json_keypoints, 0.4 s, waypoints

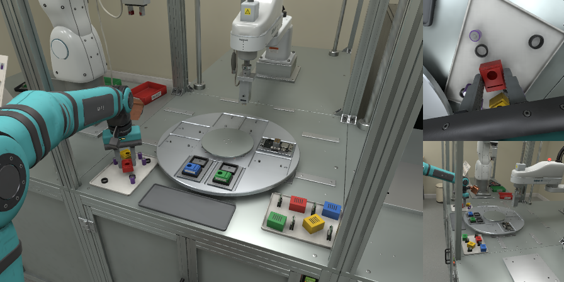R 770 -30 39, 0 0 -100, -27 96 0, 33. Base. Camera -47 -308 647, 84 0 -54, 0 -100 0
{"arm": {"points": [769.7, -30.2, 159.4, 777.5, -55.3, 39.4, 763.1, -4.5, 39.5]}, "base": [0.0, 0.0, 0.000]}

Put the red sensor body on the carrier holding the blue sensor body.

{"arm": {"points": [769.8, -80.2, 199.4, 765.4, -100.2, 79.4, 775.5, -59.7, 79.5]}, "base": [0.0, -0.3, 0.000]}
